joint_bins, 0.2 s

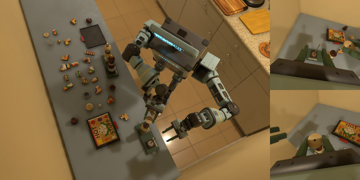R joints 140 -3 -100 78 -113 67 77, 611 130 259, 75 18 -64, 24 -97 1, 47. L joints 120 58 -74 98 -94 59 11, 639 273 265, 66 -39 -64, -51 -86 0, 46. Torso joints 408. Base. Camera 1072 183 1514, -41 -17 -90, -57 81 10

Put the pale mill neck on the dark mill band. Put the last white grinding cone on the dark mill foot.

126 128 126 130 125 126 130 96 128 128 128 128 128 128 128 106 128 128 128 128
